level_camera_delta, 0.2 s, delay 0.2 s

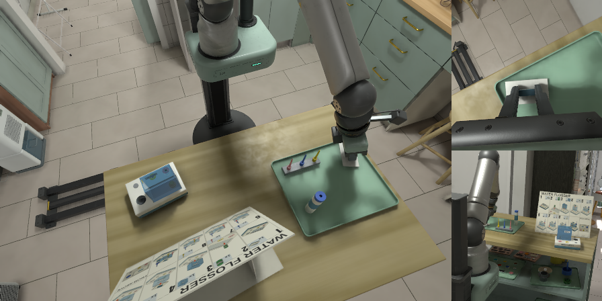R 319 578 329, 34 94 -2, -8 1 -100, 27. Base. Camera 605, -4 86 51, 100 5 0

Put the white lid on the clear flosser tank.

R498481500500503500496 B500500500
